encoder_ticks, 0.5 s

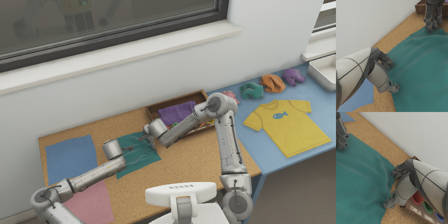R joints 109 43 -126 108 56 -42 107, 692 -92 19, -6 -1 -100, 100 2 -6, 84, tips 10 1 134, 25 101 136, 6 101 135, -11 102 132. L joints 66 46 -70 113 40 -82 82, 672 103 16, -1 0 -100, -100 -1 1, 60, tips 12 -13 134, 25 -89 135, 6 -89 135, -11 -89 132. Torso joints 562. Base. Camera -298 175 1338, 64 -24 -73, -37 -93 -2
3288,2533,616,3274,2685,1570,3269,84,10,1,134,25,101,136,6,101,135,-11,102,132,2799,2570,1253,3332,2507,1115,2983,60,12,-13,134,25,-89,135,6,-89,135,-11,-89,132,562,0,0,2048

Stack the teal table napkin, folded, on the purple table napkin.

3283,2526,616,3259,2696,1576,3258,84,10,1,134,25,102,136,6,101,136,-11,102,132,2797,2569,1252,3328,2506,1118,2982,60,12,-13,134,25,-88,135,6,-89,136,-11,-89,132,562,0,0,2048
